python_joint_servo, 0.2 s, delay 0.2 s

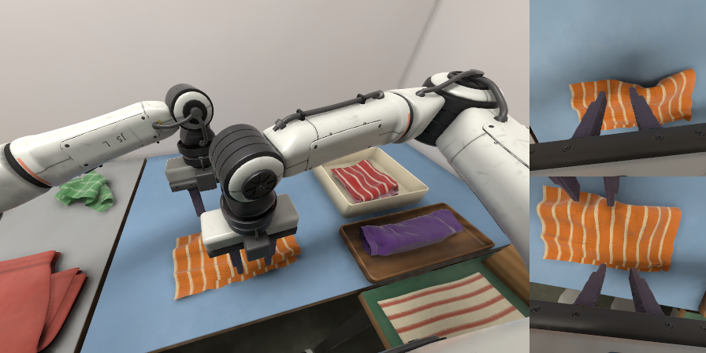R joints 98 22 -90 124 94 -89 99, 319 -44 61, 7 0 -100, 3 -100 1, 44. L joints 88 13 -81 85 -87 100 75, 440 16 60, -11 0 -99, 5 -100 -1, 44. Torso joints 221. Base. Head -15 42. Camera 151 -22 437, 72 -19 -67, -26 -97 0
right.servo_j([1.704, 0.392, -1.572, 2.161, 1.636, -1.561, 1.735])
right.gripper.move(0.044)
left.servo_j([1.529, 0.225, -1.416, 1.482, -1.515, 1.749, 1.315])
left.gripper.move(0.044)
torso.move(0.221)
base.move(0.000, 0.000, 0.000)
head.move(-0.263, 0.732)

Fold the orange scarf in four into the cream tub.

right.servo_j([1.699, 0.311, -1.572, 2.129, 1.619, -1.554, 1.767])
left.servo_j([1.531, 0.136, -1.420, 1.391, -1.515, 1.741, 1.313])
head.move(-0.264, 0.732)
